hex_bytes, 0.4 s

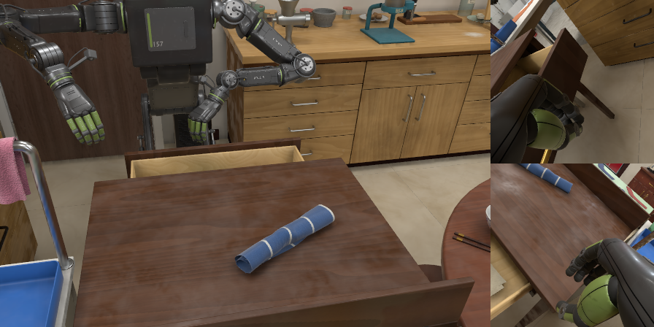R -386 570 1016, 18 98 4, 60 -8 -80, 36, tips 15 21 124, 21 72 125, 4 72 126, -13 73 122, -27 75 109. L -156 758 1334, -12 99 -13, 67 17 73, 0, tips 15 -43 124, 22 -52 126, 4 -50 125, -13 -51 122, -27 -53 109. Base. Camera 1496, 1 54 84, 100 -1 0

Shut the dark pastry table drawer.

8008008008008008009F98008008008008008008008008008008008008008008007DE86890C85278659CFFF800800800800800800800800800800800800800800800800800800
